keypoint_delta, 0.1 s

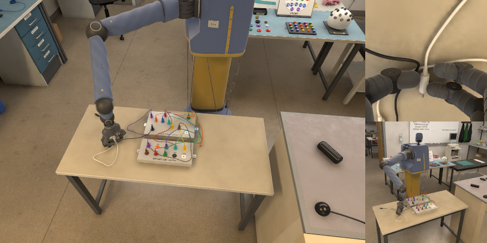R -430 1244 881, -7 99 9, -80 -1 -60, 12, tips 0 -19 157, 15 19 159, -15 11 160. Base. Camera 1249, 0 77 64, 100 0 0

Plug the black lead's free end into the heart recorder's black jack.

R499500500504499505496499499t500499502i500501501m500496500 B500500500
